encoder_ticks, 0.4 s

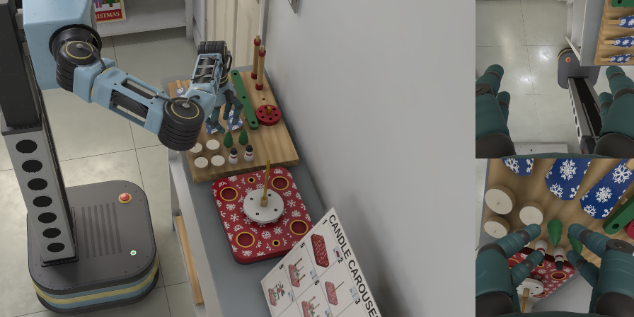R joints 79 47 -95 116 68 -89 40, 429 -184 108, 11 -18 -98, 86 52 0, 30, tips 19 -23 131, 19 23 131, -19 23 131, -19 -23 130. L joints 109 65 -88 117 -74 104 -37, 402 255 320, 0 0 -100, 0 -100 0, 112, tips 19 66 131, 19 -66 131, -19 -66 131, -19 66 131. Torso joints 727. Base. Camera 125 -1450 1475, 17 63 -76, 97 -22 4
2947,2583,969,3366,2821,1032,2499,30,19,-23,131,19,23,131,-19,23,131,-19,-23,130,3290,2792,1047,3375,1208,3226,1631,112,19,66,131,19,-66,131,-19,-66,131,-19,66,131,727,0,0,2048

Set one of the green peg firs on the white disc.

2924,2577,953,3349,2793,1057,2494,30,19,-23,131,19,24,131,-19,22,131,-19,-23,130,3290,2792,1047,3375,1208,3226,1631,112,19,66,131,19,-66,131,-19,-66,131,-19,66,131,727,0,0,2048
